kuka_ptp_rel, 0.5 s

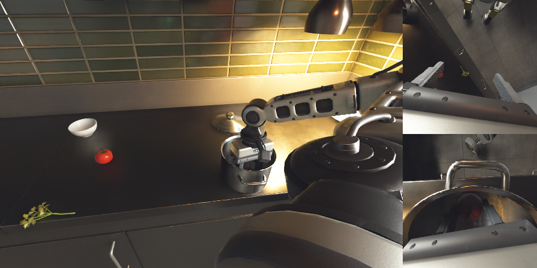R joints 68 111 -93 121 89 -70 44, 211 -466 33, -9 6 -99, 57 82 0, 53. L joints 148 2 -104 67 148 -104 65, 340 -33 454, 0 0 -100, 0 100 0, 110. Torso joints 475. Camera 93 -70 464, 49 -65 -58, -80 -61 0

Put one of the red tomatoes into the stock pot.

R: PTP_REL {A1 -0.13, A2 -0.16, A3 -0.24, A4 -0.15, A5 -0.08, A6 0.29, A7 0.01}
R: GRIP(67.8)
